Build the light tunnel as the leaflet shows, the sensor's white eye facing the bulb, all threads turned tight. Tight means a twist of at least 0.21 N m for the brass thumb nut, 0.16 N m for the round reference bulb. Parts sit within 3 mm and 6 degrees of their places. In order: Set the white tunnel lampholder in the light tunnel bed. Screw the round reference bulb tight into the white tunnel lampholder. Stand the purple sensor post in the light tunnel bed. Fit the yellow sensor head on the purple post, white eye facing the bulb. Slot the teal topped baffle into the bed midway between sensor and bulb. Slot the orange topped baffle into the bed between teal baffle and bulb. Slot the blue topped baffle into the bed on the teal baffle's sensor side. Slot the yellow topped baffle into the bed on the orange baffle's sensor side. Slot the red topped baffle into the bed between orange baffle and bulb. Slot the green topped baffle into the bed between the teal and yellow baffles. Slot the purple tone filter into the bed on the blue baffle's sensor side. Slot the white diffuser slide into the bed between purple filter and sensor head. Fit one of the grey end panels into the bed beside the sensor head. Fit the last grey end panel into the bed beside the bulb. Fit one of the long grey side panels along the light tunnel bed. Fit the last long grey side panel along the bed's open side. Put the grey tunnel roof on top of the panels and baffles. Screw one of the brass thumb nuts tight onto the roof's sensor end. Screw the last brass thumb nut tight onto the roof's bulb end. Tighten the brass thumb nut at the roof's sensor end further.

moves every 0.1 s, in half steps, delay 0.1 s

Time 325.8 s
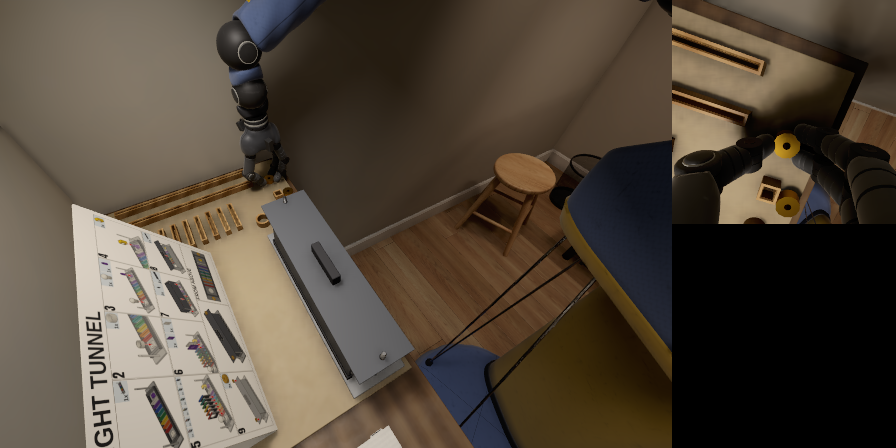C551 R456656420500600500572500570018t500479676i515520678m485520677e537513464

R502482499t500518492i500484494m500487495
R502456499
R503422497
R507390495502496499500
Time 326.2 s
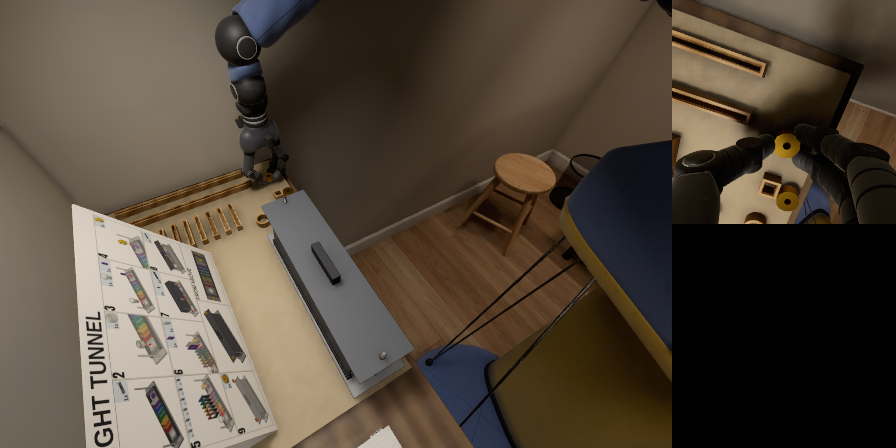C551 R456652420500600500572500570018t500480676i515520678m485520678e538512465

R509370488502490499500
R513366478500480500500e520462508
R522382460501464497500
R532406442501446497500
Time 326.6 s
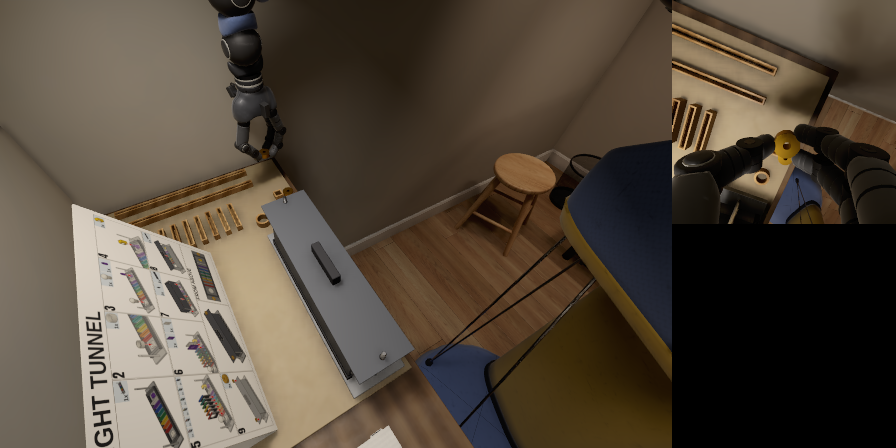C551 R457627417499600500566501575018t500480676i515520678m485520678e545505468

R540440428501434497500
R542472423501430497500
R541490421501428497500e479490489
R543496420501428497500e476490487
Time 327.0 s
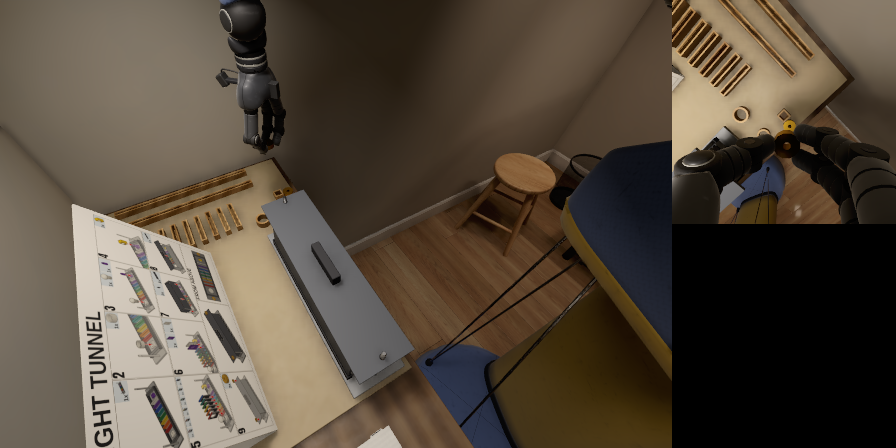C551 R464614403499600500527500596018t500480676i515520678m485520678e545501468

R543498420499428498500e476490485
R544498422499428498500e476494485
R541498425500430500500e472494481
R540500428500434500500e472490481
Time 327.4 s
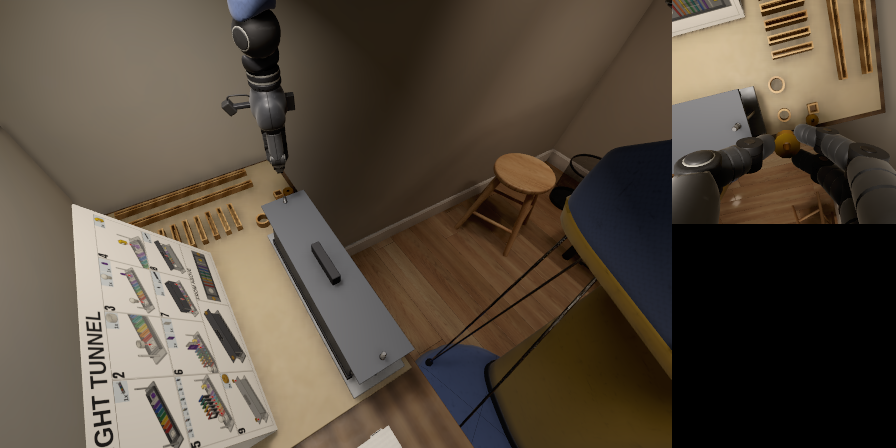C551 R473614387500600501474499596018t500480676i515520678m485520678e539498464

R532508442499448498500
R520518463499468498500
R510520481497484499500
R506510494
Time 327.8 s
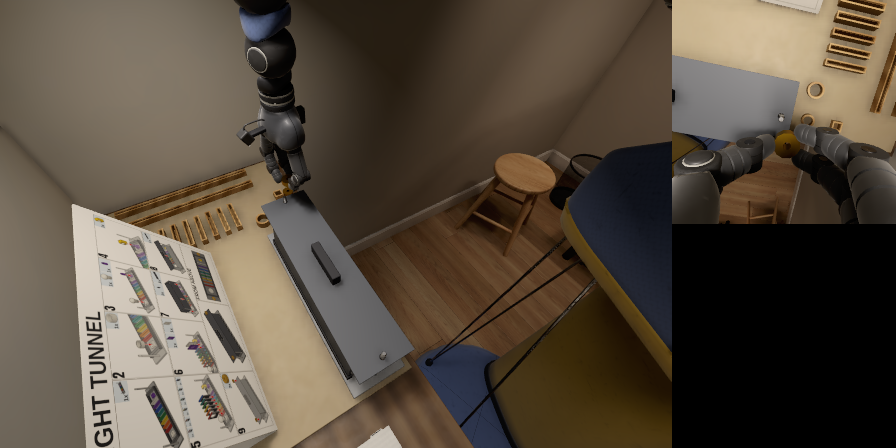C551 R479616375500600501439499579018t500480676i515520678m485520678e532497460

hold
hold
hold
R501498496
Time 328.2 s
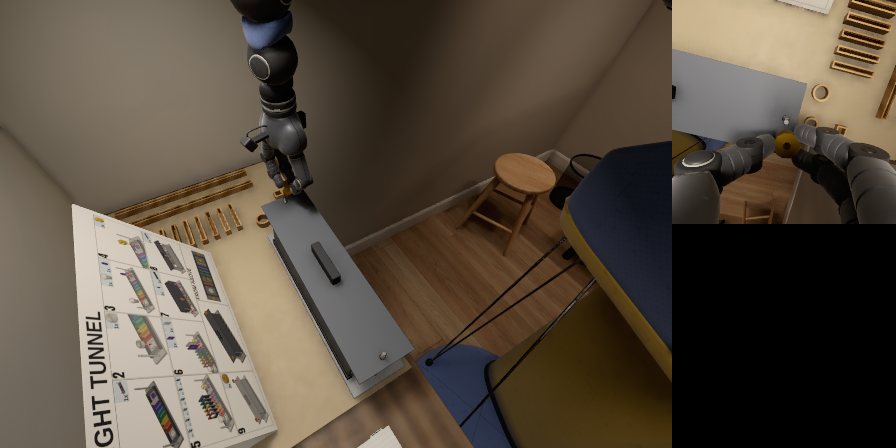C551 R480618374500600500437500578018t500480676i515520678m485520678e532498460

R497500492
R495500491
R495500491
R495500491
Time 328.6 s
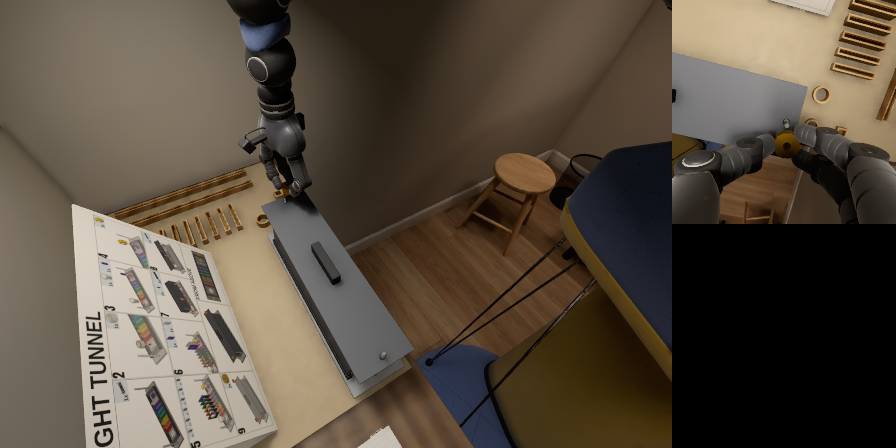C551 R479619373500600500437500578018t500480676i515520678m485520678e531498459

R495502491501500502500
R495502491
R497502491
R497502492
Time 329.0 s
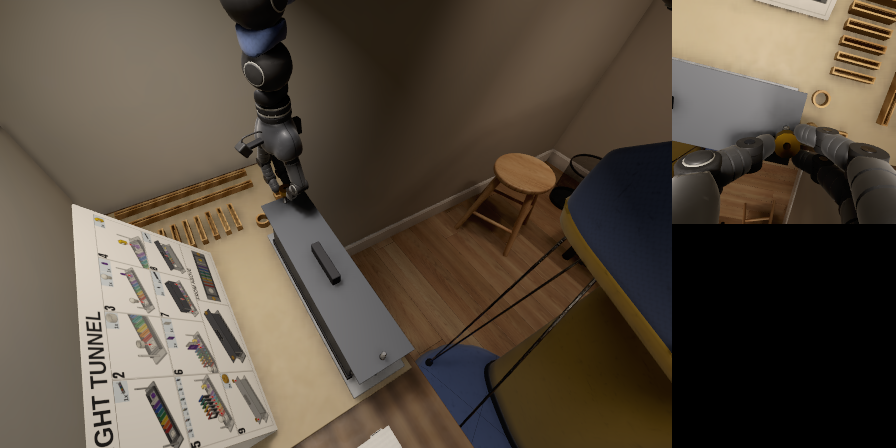C551 R477620372500600500437500578018t500480676i515520678m485520678e529498457

R498504494
R501506496t500517493m500486494
R503508497
R504508499
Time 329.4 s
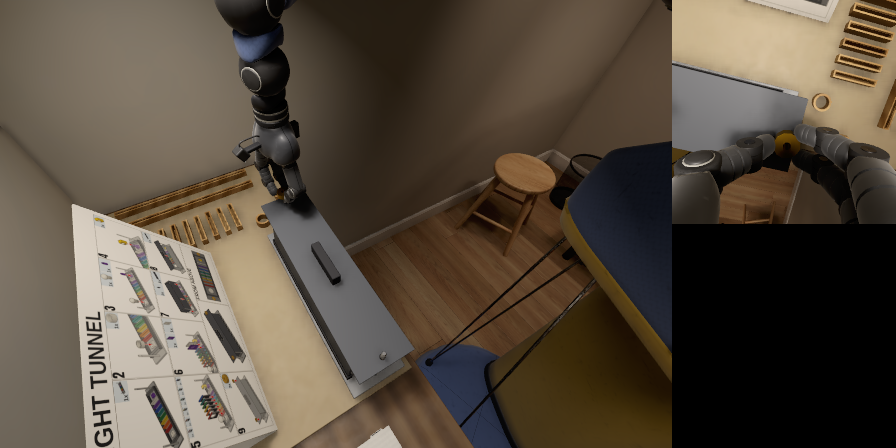C551 R476621371500600500437500578018t500480676i515520678m485520678e527498456

R501506497
R501506497
R503508497
R503506497
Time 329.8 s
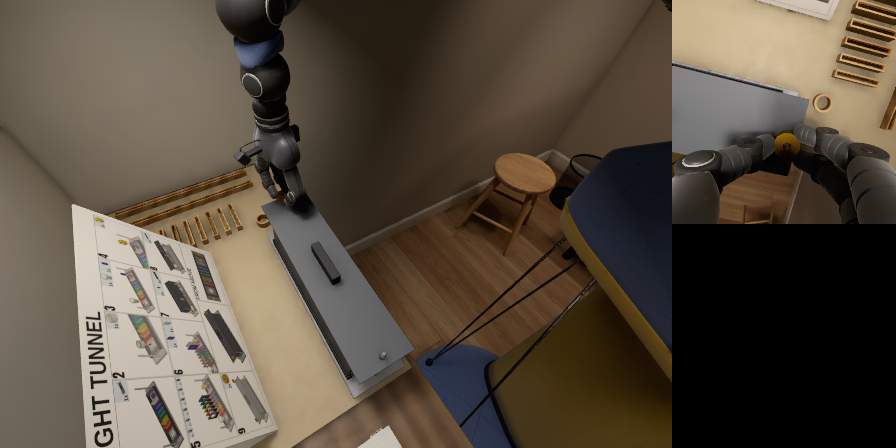C551 R476624371500600500437500578018t500480676i515520678m485520677e527499456

hold
hold
R501498496500540500500
R501498496498582501500e503506501
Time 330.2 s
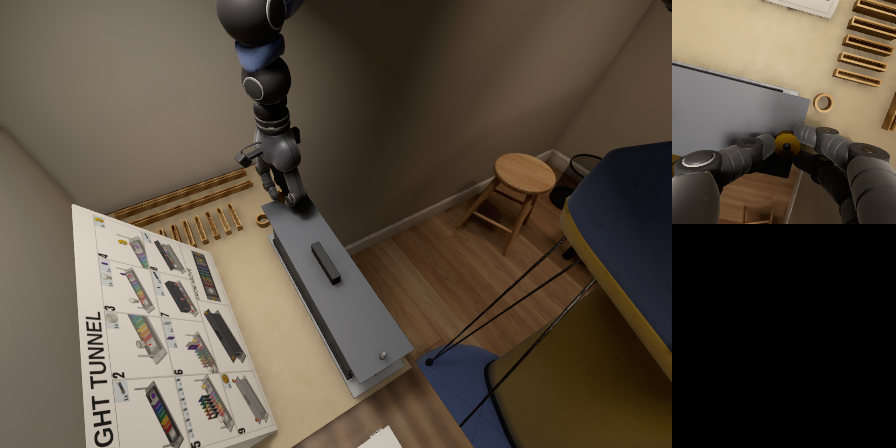C551 R476625371500600500437499578018t500480676i515520678m485520677e527500456

R501498496498598501500
R501498496498598501500
R501498497498598501500e503508501
R499498498500600500500
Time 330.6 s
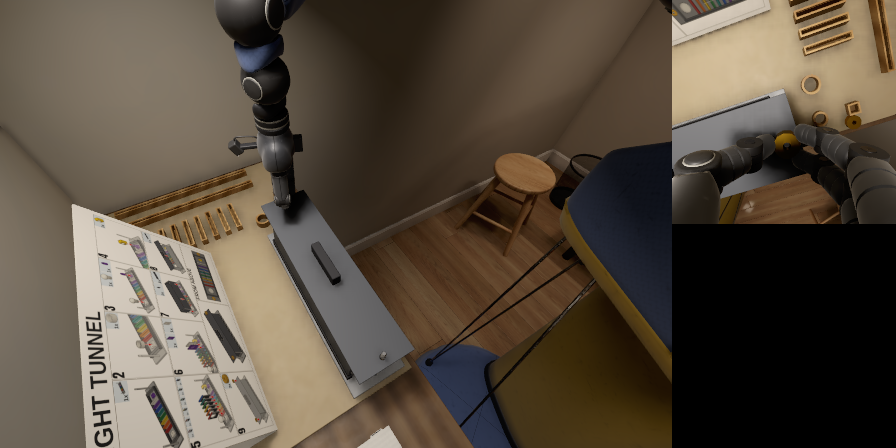C551 R476625371500600500497500600018t500480676i515520678m485520677e527501456

R499498498500600500500
R501498497498598501500e506512504
R502498499498598501500
R502498499498598501500
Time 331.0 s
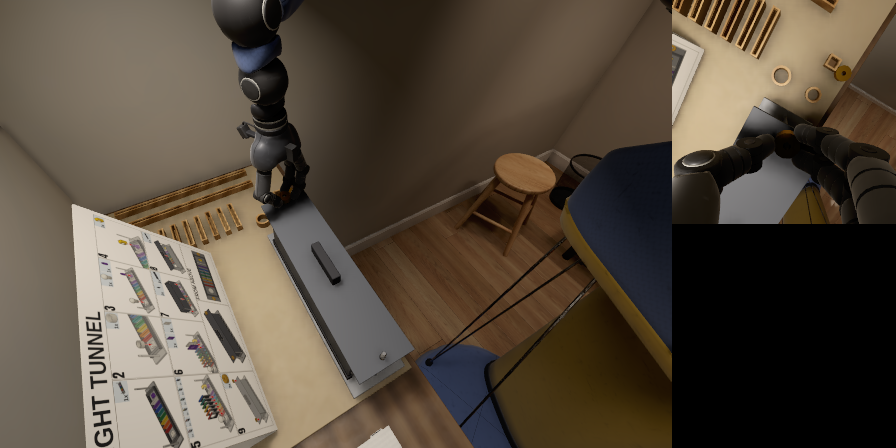C551 R475625371500600500565500576018t500480676i515520678m485520677e527502456

R502498499498598501500e506508504
R502498499498598501500t500518492
R504498499500598500500
R504498499500598500500e503508503
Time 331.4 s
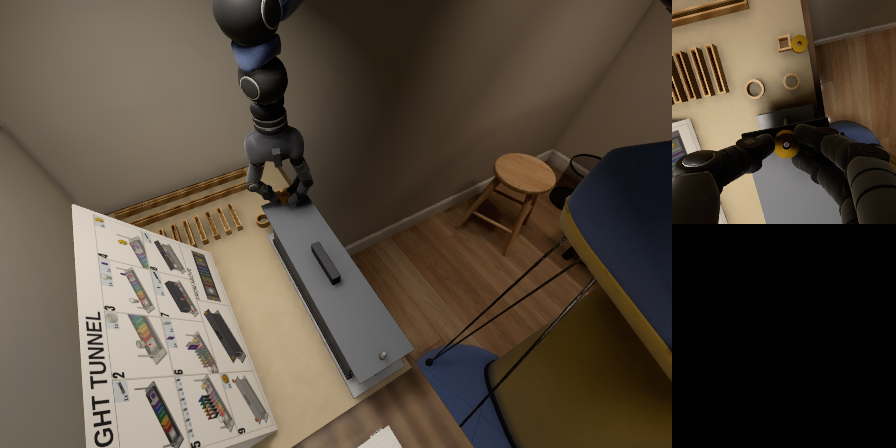C551 R475625372500600500599500514018t500479676i515520678m485519677e527504457

R504498499498598501500t500520492i500484494m500486495
R504498499499598503500
R506498498501600502500e506510506
R506498498500600500500
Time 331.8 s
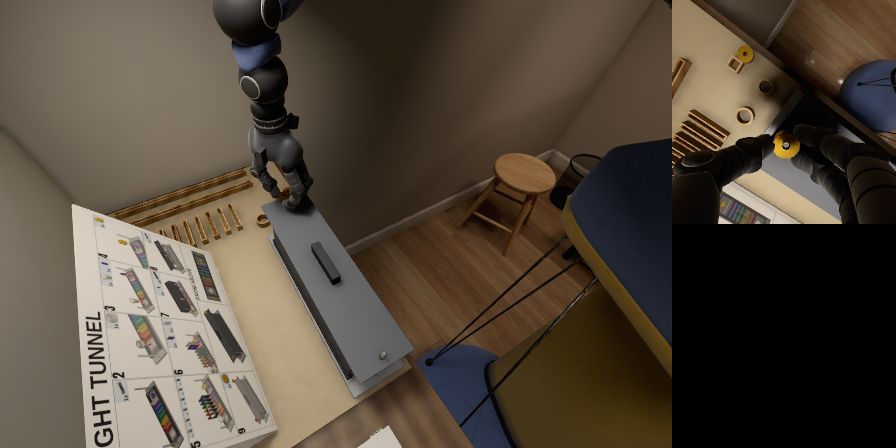C551 R475625372500600500583500445018t500479676i515519677m485519677e528505458

R506498498498598501500e505504502
R506498498498598501500
R506498498498598501500
R505498496498598501500e506512504
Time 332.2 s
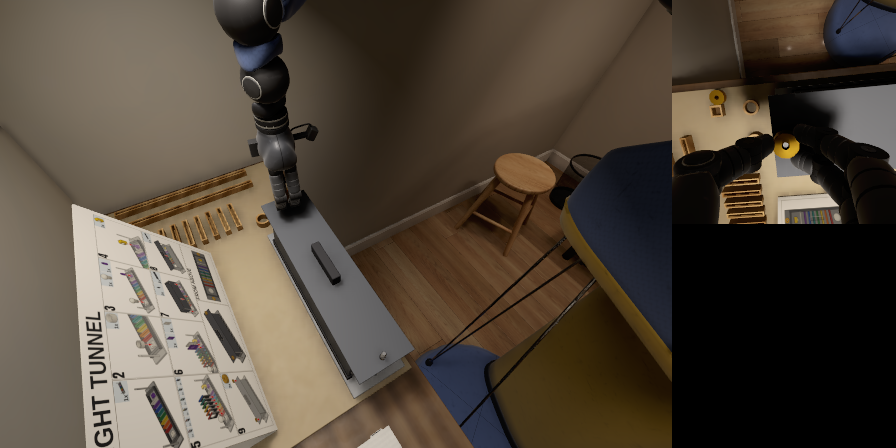C551 R475625372499600501525501403018t500479676i515519677m485519677e528506458

R505498496498598501500
R507498495498598501500e506506504
R507498495498598501500e506504504
R504498494498598501500e503504501
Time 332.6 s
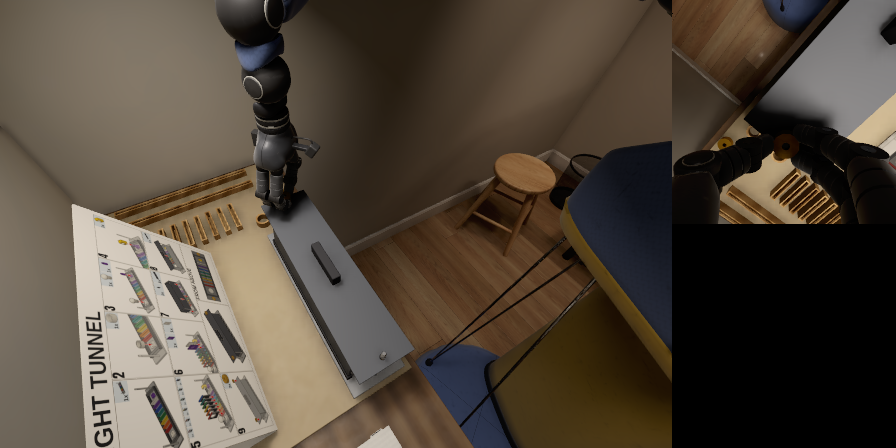C551 R476625372499600500454500411018t500479676i515519677m485519677e529507458

R504498494498598501500
R504498494498598501500t500520492i500486495m500487495
R504498494497598499500
R504498494499588498500t500514495i500490497m500491497e500506500
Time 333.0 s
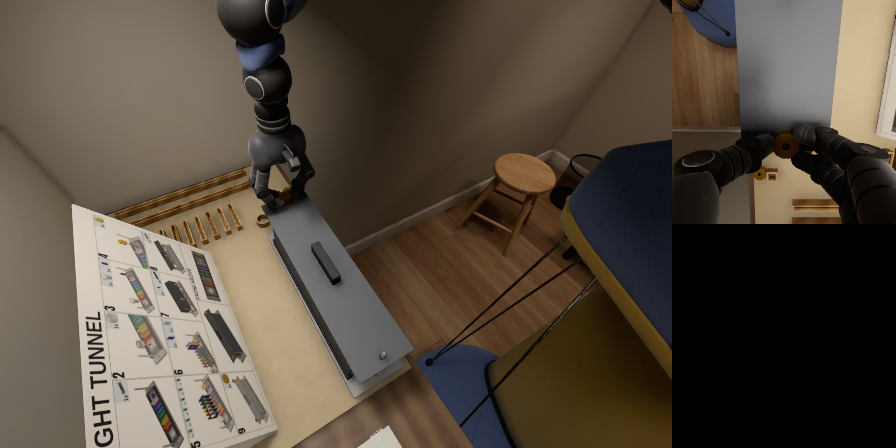C551 R476625372499600500407499465018t500479676i515519677m485519677e529509459

R504498494500554500500t500504499i500497499m500497499
Rt500499500i500501500m500501500
Rt500497500i500502500m500502500
Rt500496500i500502500m500502500
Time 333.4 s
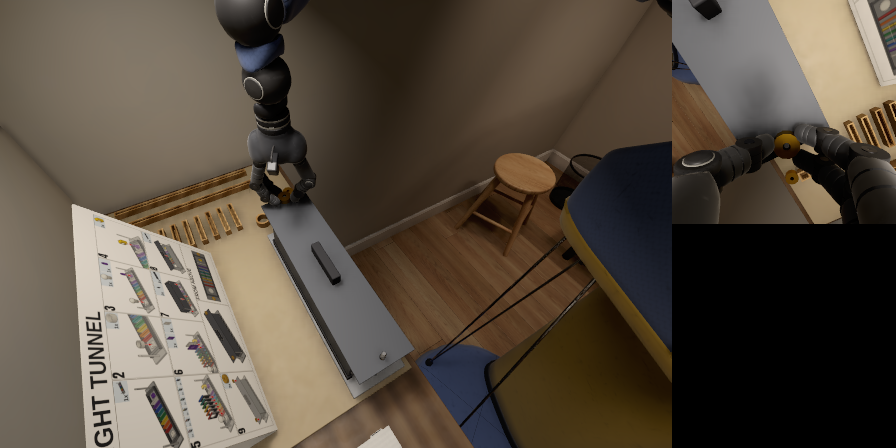C551 R476625372500600500400500506020t500478676i515521678m485521677e529509458

hold
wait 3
Rm500500499
hold
hold
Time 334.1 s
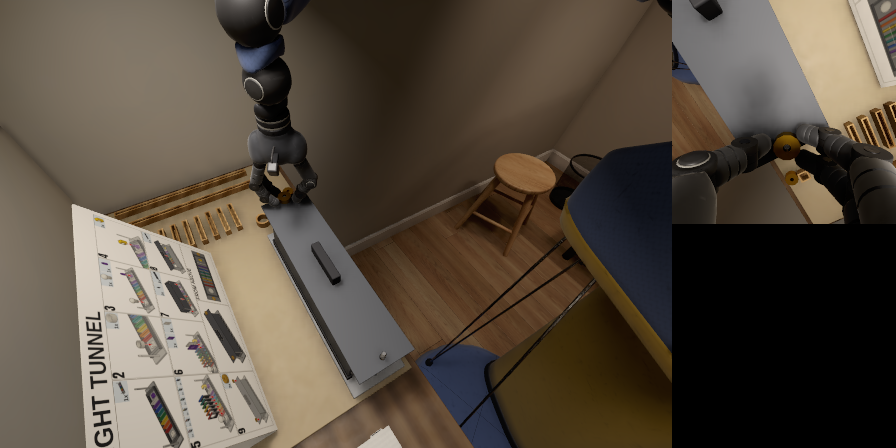C551 R476625372500600500400500505026t500474676i515523678m485523677e529509458

R501498497500494500500
R502498499500460500500m500499500
R502496499500424500500e506496504
R503496501502406499500i500501500
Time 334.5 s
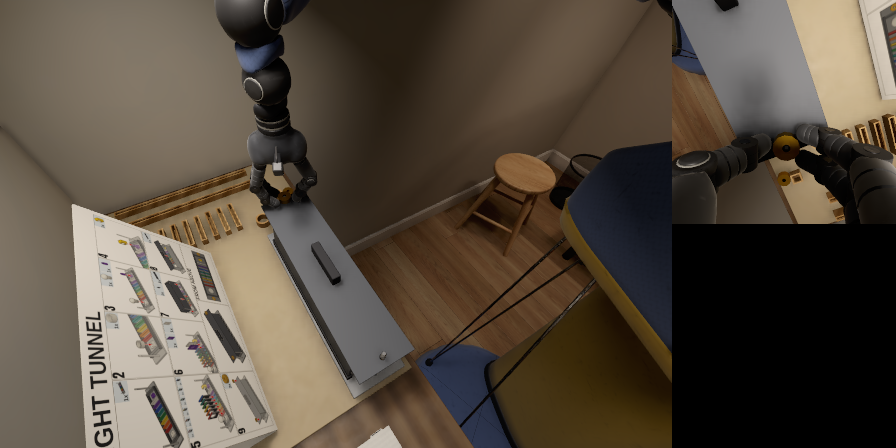C551 R476625372500600500401500486026t500474676i515523678m485523677e529509458

R502496499503402501500
R502498499502402499500e500496500
R500498500502402499500i500501500m500501501
R500496500500402500500
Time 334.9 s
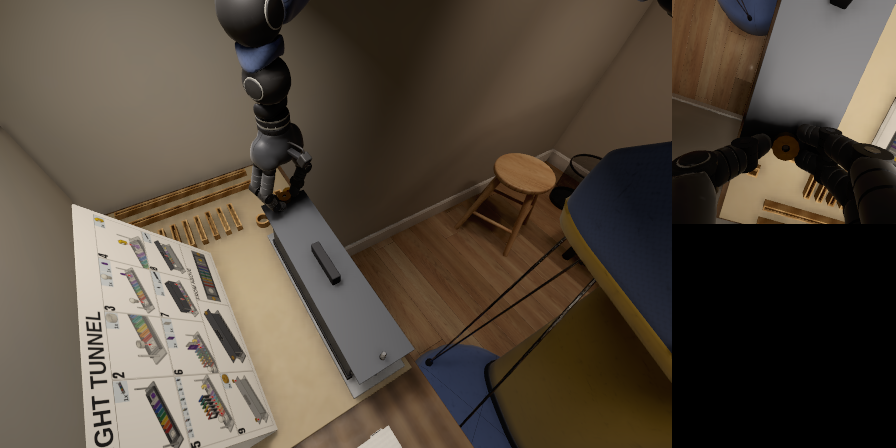C551 R476625372500600500435500424026t500474676i515523678m485523677e529508458

R502498499500402500500i500501500e506496504
R502496499502402499500t500499500m500501500
R499496498503402501500i500501500m500501500
R499496496500402500500e503496501
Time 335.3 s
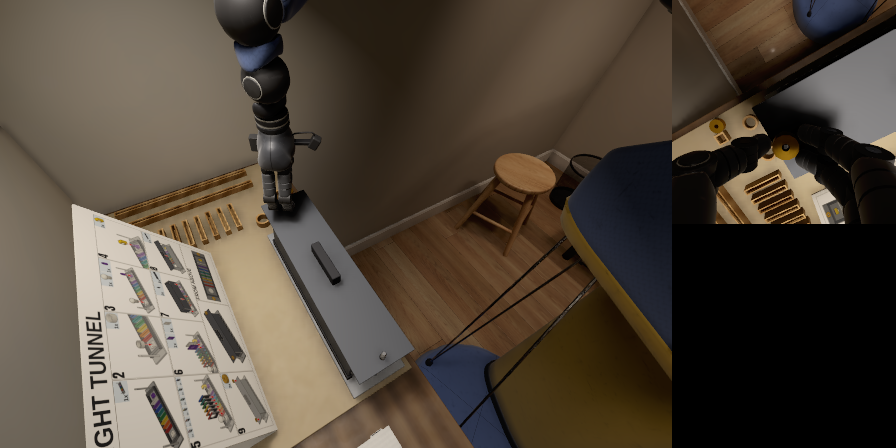C551 R476625372500600500503500400028t500474676i515524678m485524678e529507458

R501496497500402500500
R501496497503402501500
R501498497503402501500e497492497
R501498496502402499500
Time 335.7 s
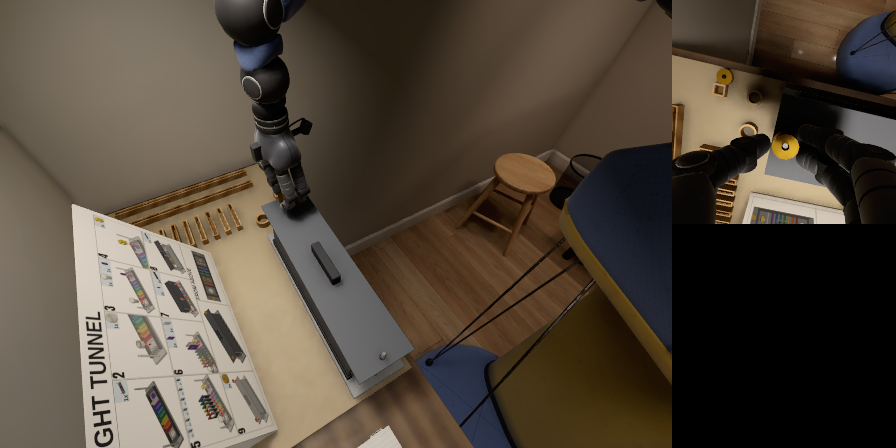C551 R475625372500600500568501427029t500474676i515525678m485525678e528506458

R501496496502402499500
R501498497500402500500
R501496497500402500500e503494501
R503496497502402499500
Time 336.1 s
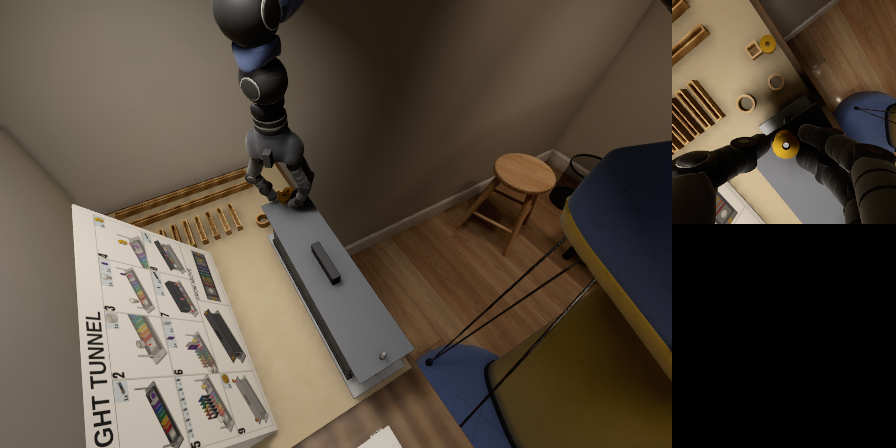C551 R475625372500600500600500491029t500474676i515525678m485525678e528505457

R502496495503402501500
R505498496500402500500e502496499
R505496496500402500500
R503496497500402500500
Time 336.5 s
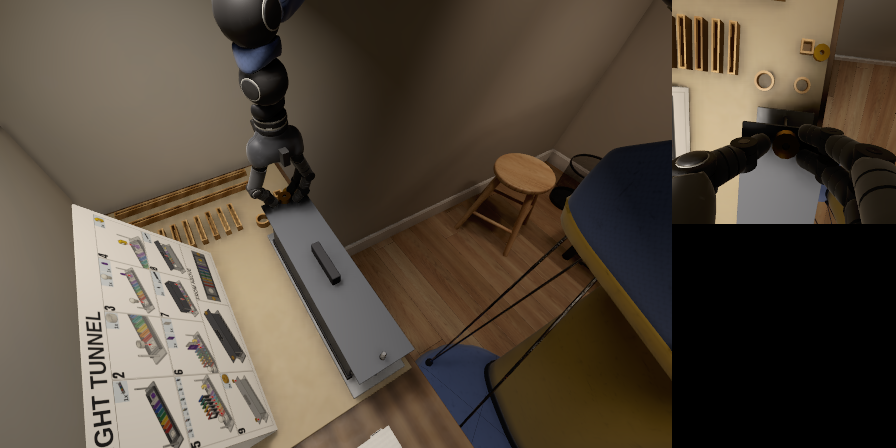C551 R475625371500600500580500560029t500474676i515525678m485525678e527503457

R504498499502402499500
R504498499502402499500e500494500
R505496496500402500500
R505496496500402500500
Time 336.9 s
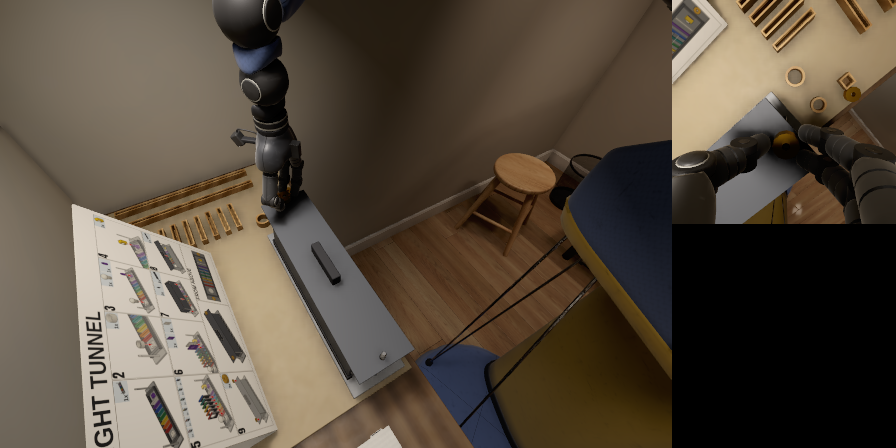C551 R476625371500600500520500598029t500474676i515525678m485525678e527502456

R506498498502402499500t500505500i500495500m500496500e500496500
R504498501503402501500
R504496499500412500500i500495500
R504496499500448500500t500501500i500499500m500496500
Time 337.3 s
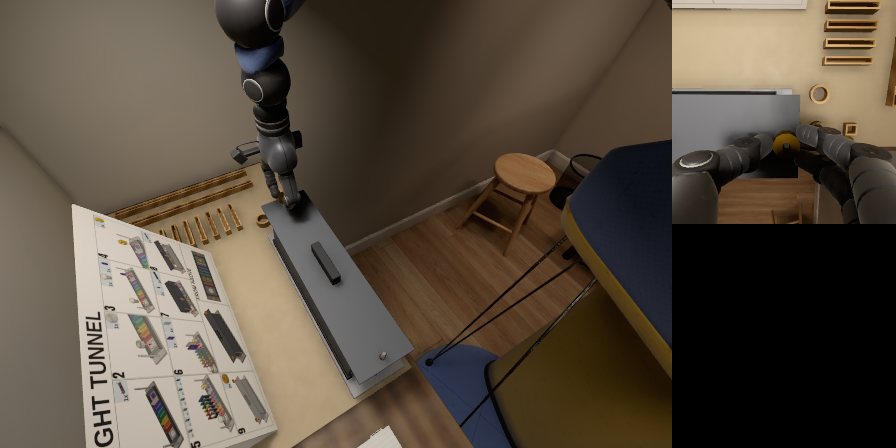C551 R476625371500600501450499587022t500477677i515522678m485522678e526500456

R502496499500482500500t500504498i500495498m500498499e502496499
Rt500513495i500488496m500492497
Rt500521491i500482493m500486495
R503496497500510500500t500519493i500485495m500488496
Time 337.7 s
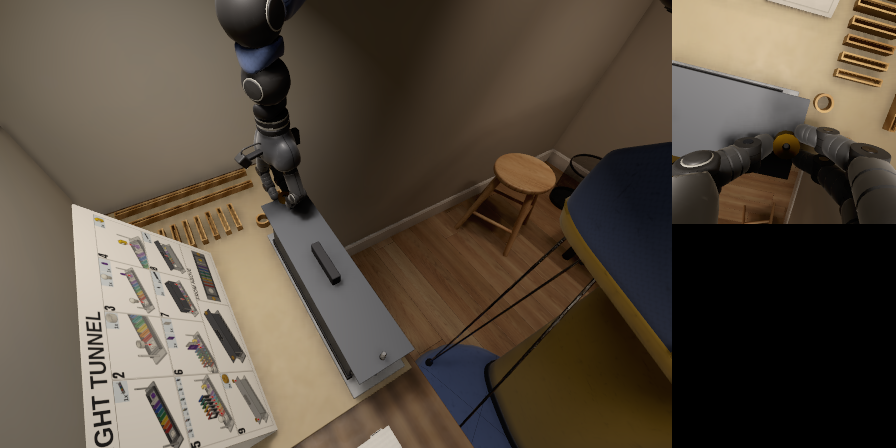C551 R476625371500600500437500578019t500478676i515520678m485520677e527500456

R503496497500544500500t500515494i500488496m500490497
R501496497500580500500
R501496497498596501500t500515494e503508501
R501496497499598503500t500517493i500486495m500488496
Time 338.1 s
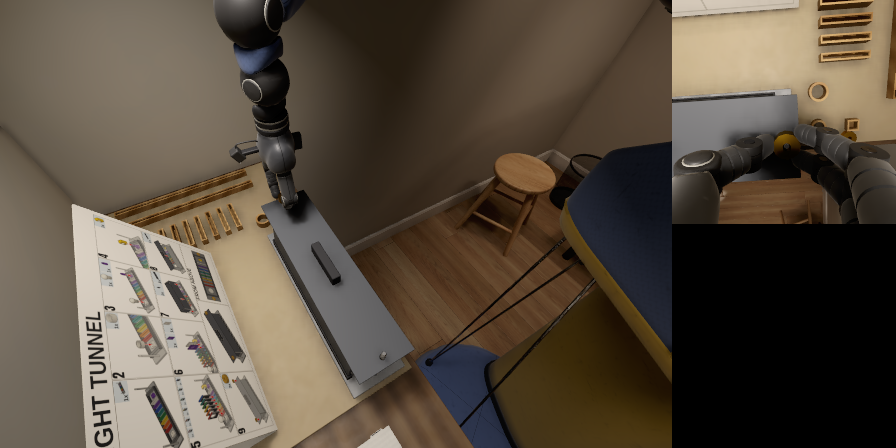C551 R476625371500600500473500596018t500479676i515520678m485520677e527501456

R501496497501598502500t500519492i500484494m500487495
R502496499500598500500m500486495e504508505
R502496499498598501500
R502496499498598501500m500487495
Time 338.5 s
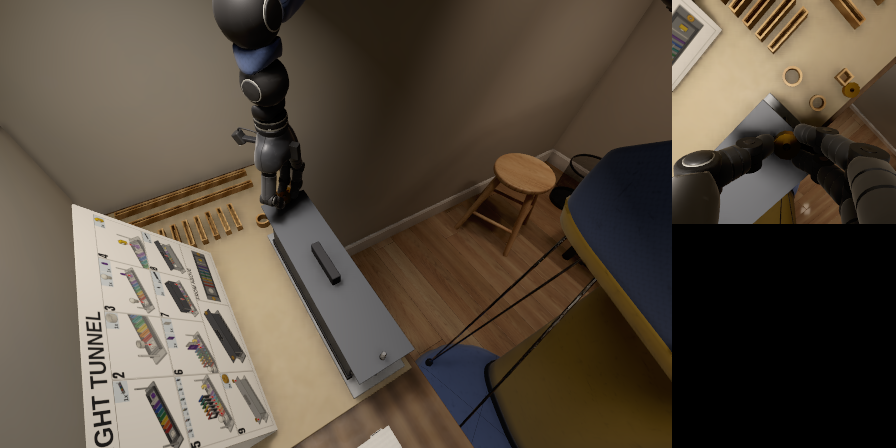C551 R475625371500600501544500590018t500479676i515520678m485519677e526502456

R502496499498598501500e506508504
R502496499498598501500
R502496499500598500500
R502496499500598500500e504506505
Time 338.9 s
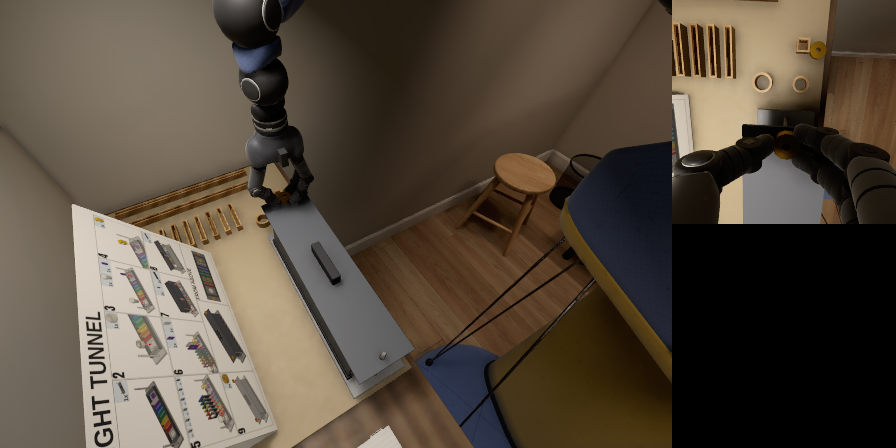C551 R475625372500600500592500538018t500479676i515520678m485519677e527503457

R504496501498598501500
R504496501498598501500
R504496501500600500500e506508506
R504496499500600500500
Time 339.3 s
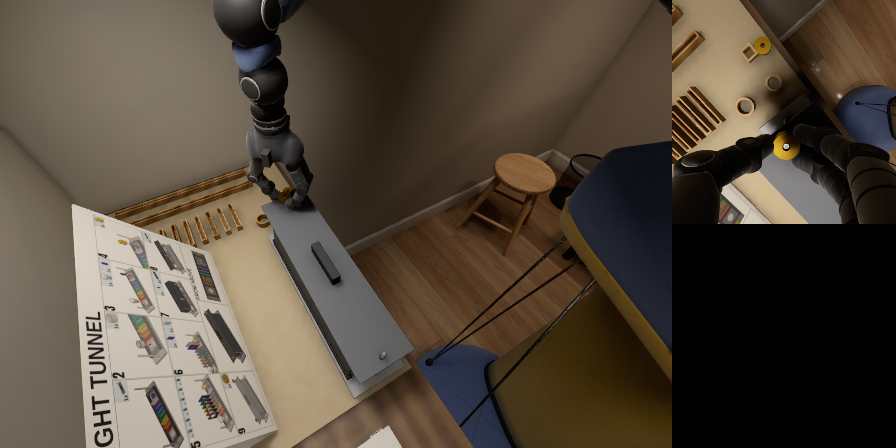C551 R475625372500600500594500467018t500479676i515519678m485519677e528505458

R504494499500598500500e503504503
R506494498501598502500
R506496498501598502500
R506496498498598501500e508508505
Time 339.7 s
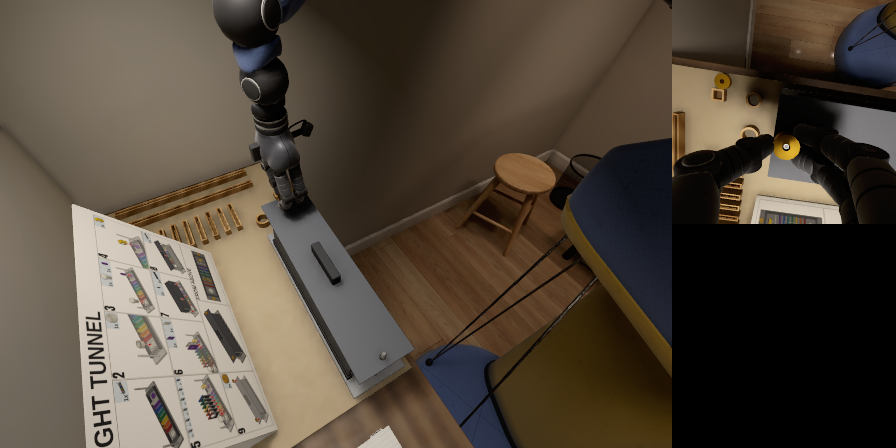C551 R475625373500600501548501412018t500479676i515519677m485519677e528506458

R506496498498598501500
R506494498498598501500
R505496496498598501500e506504504
R505496496500598500500
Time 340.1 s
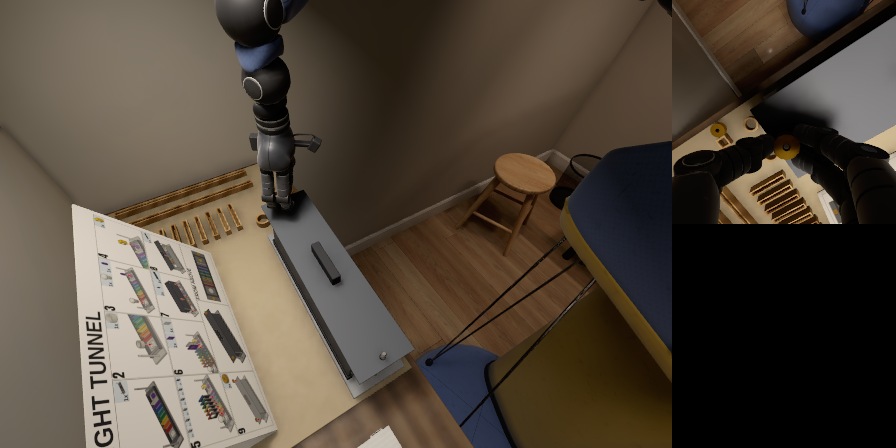C551 R476625373500600500478500403018t500479676i515519678m485519677e529507458

R505494496500598500500
R505496496498598501500
R505496496498598501500e505502502
R503494497500598500500
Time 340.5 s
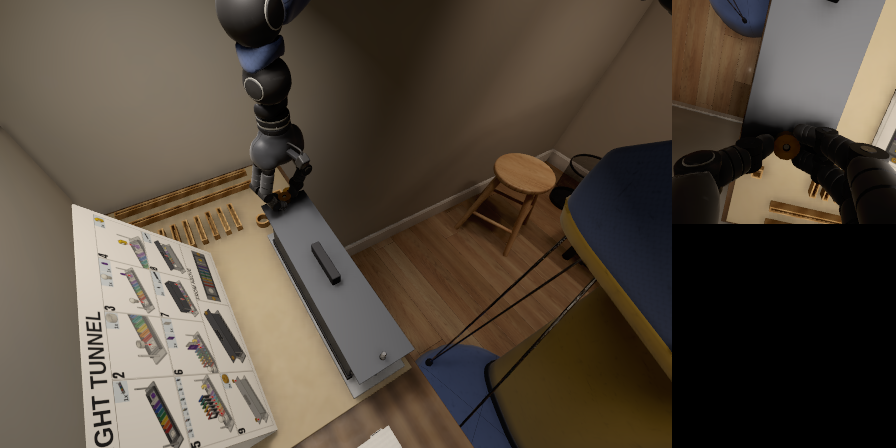C551 R476625372500600500419500442018t500479676i515519678m485520677e529509459

R502494495500598500500
R502496495500586500500t500513495i500490497m500491497
R503496497498550501500t500503499i500498499m500498499
Rt500499500i500501500m500501500
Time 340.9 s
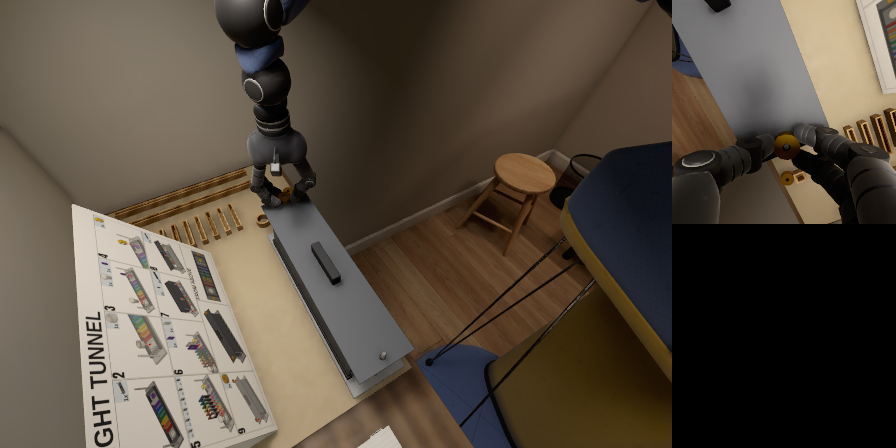C551 R476625372500600500400500503018t500479676i515520678m485520677e529509458

R503496497500502500500t500498500i500502500m500502500
Rt500497500i500502500m500502500
R501496497
Rm500501500
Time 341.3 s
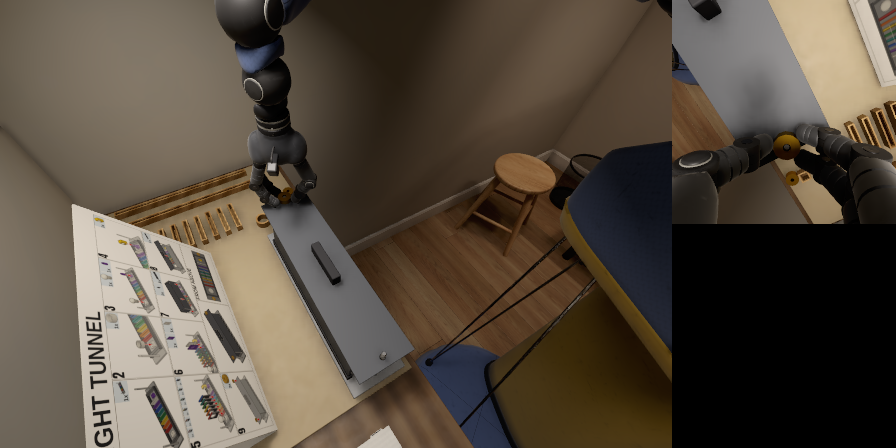C551 R476625372500600500400500506024t500476676i515522678m485523677e529510458

hold
Ri500501500
Rt500499500
Ri500502500m500501500
Rt500499500
Rt500499500
R504496499501488502500m500501501
R504496499501454502500e506494504
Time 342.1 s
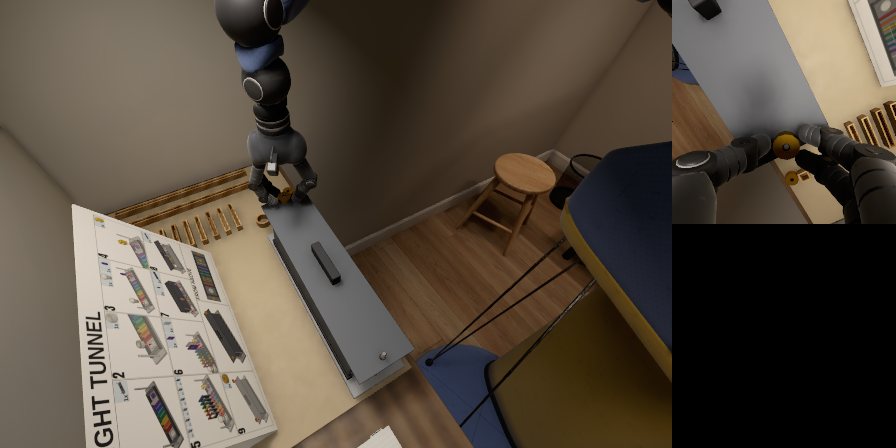C551 R476625372500600500400500505028t500474676i515525678m485524677e529510458

R502498499502422499500
R500498500502406499500
R500498500502404499500e504494505
R503496501500404500500
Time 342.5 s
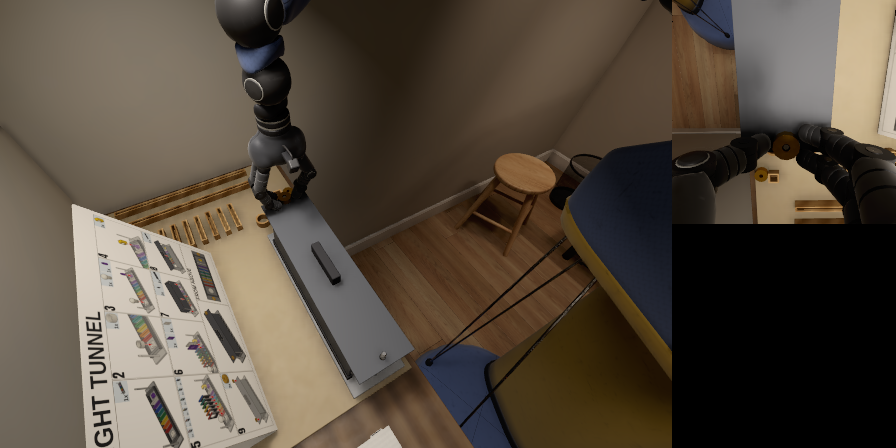C551 R476625372500600500413500450029t500474676i515525678m485525678e529509458

R502494499502404499500
R502496499502406499500e500496500
R499498498502406499500
R499498498500404500500
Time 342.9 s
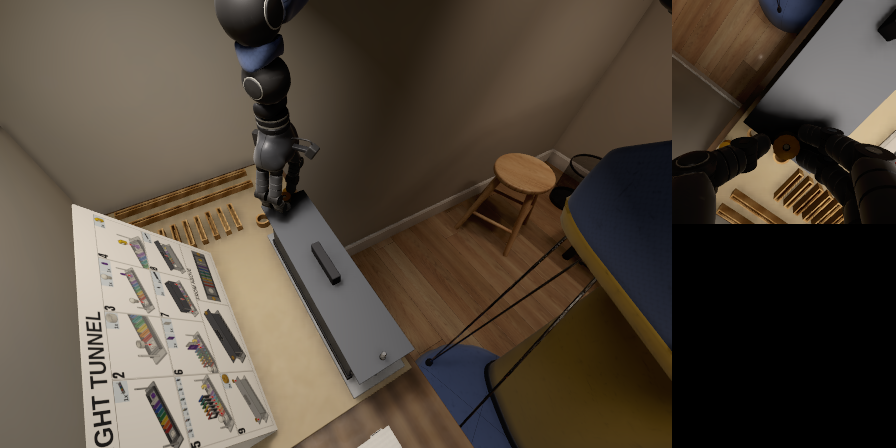C551 R476625373500600500466500406029t500474676i515525678m485525678e529507458

R501498497500404500500e502500499
R501496497503406501500
R501496497503406501500e500496500
R501496496500404500500
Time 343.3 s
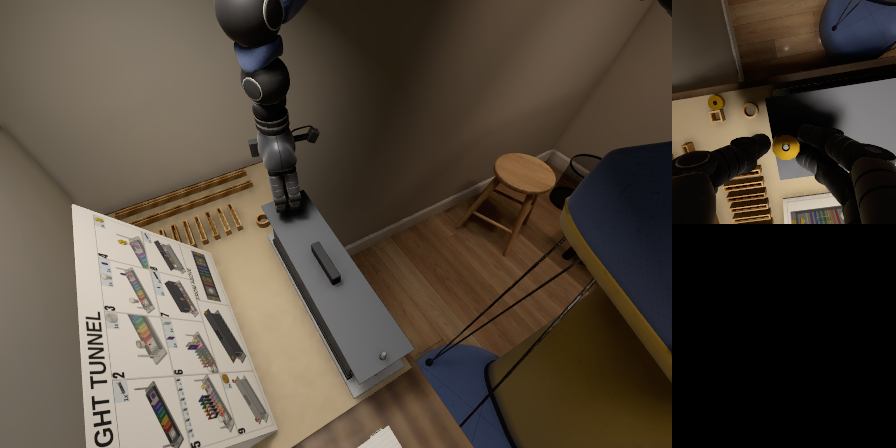C551 R476625372500600501536501407029t500474676i515525678m485525678e528507458

R501496496500404500500e503494501
R501496497502406499500
R501496497502406499500
R501496497502404499500e501494502
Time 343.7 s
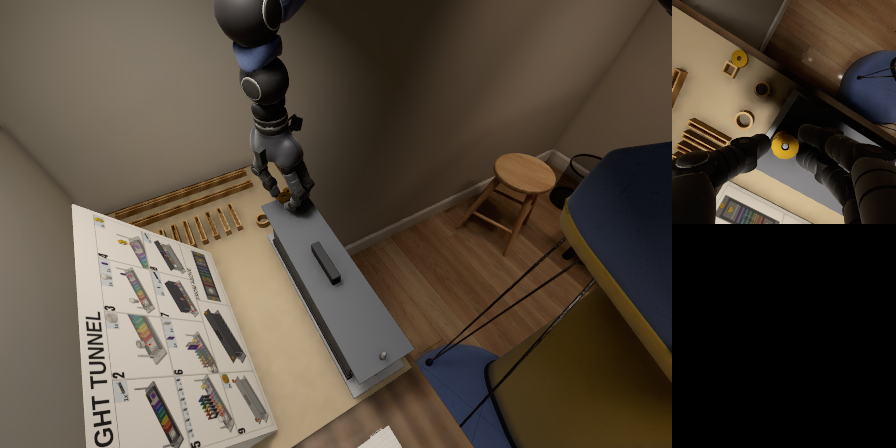C551 R475625372500600500588500452029t500474676i515525678m485525678e528505457

R501498497500404500500
R502496495501406502500
R505498496503406501500e500496500
R503496497502404499500
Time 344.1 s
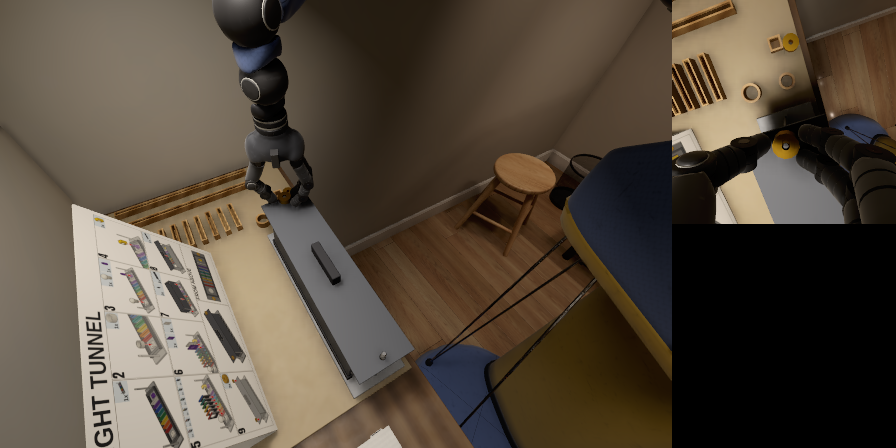C551 R475625372500600500598500521029t500474676i515525678m485525678e528504457

R503496497502404499500
R503498497500406500500e502496499
R503498497500406500500
R503496497500404500500
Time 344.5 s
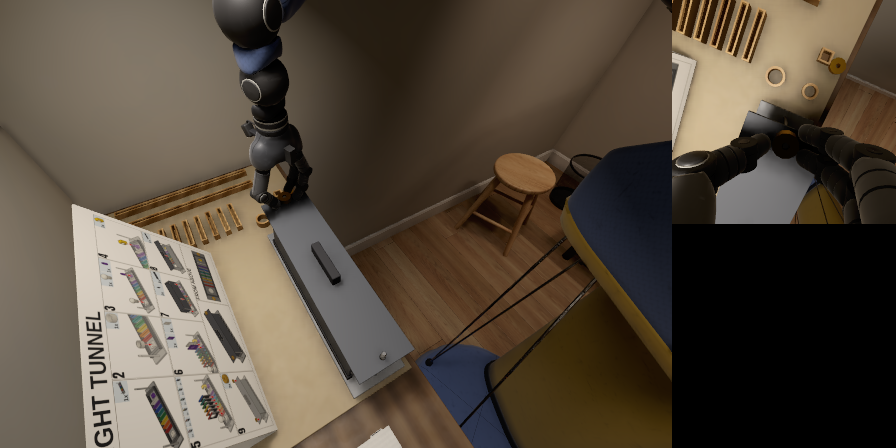C551 R475625371500600500561500579029t500474676i515525678m485525678e527503456

R506496498502404499500e503496503
R506496498502406499500
R504496499502406499500i500499500m500498500
R504498499500404500500t500504500i500495500m500494500e506494504
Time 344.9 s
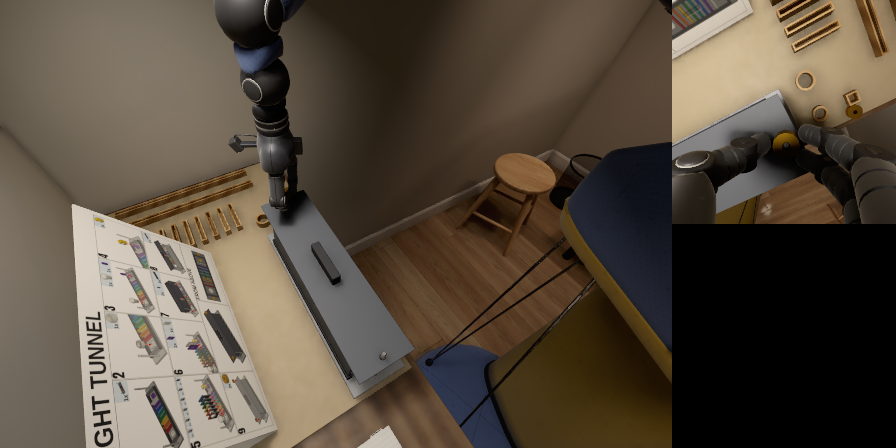C551 R476625371500600500495500600029t500474676i515525678m485525678e527501456

R504498499500404500500
R504496499500422500500t500504501i500495500m500495500
R504496499500460500500t500499500i500499500m500499500
Rt500507497i500494497m500494497
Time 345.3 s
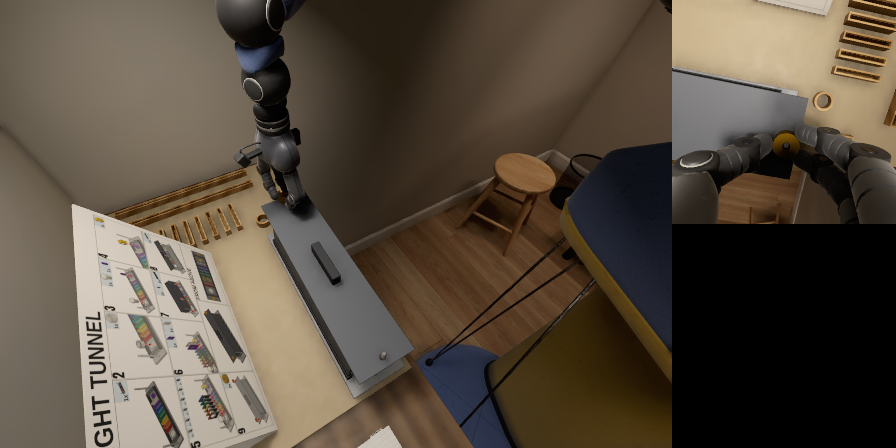C551 R476625372500600500438500579022t500476677i515522679m485520679e527500456

R503498497t500516493i500488495m500488495
Rt500520492i500485494m500486494
Rt500520491i500484494m500485494
R501496497500504500500t500520491i500483494m500484494
